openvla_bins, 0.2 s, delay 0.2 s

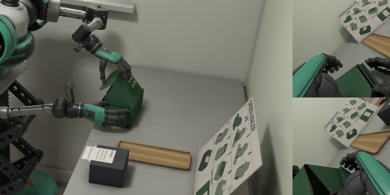R -107 37 1884, 79 -18 59, 60 43 -67, 71, tips 16 5 124, 21 91 125, 4 91 125, -12 91 122, -27 92 108. L -120 -67 1904, 17 92 37, -95 5 30, 75, tips 15 0 124, 21 -91 126, 4 -90 125, -13 -91 121, -27 -91 109. Base. Camera 975, 11 -89 -45

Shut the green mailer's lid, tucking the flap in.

128 128 128 128 128 128 195 128 127 128 128 128 128 128 128 128 128 128 128 128 128 128 129 132 130 130 123 137 155 128 131 128 128 129 128 128 131 128 128 131 128 128 130 128 128 128 128
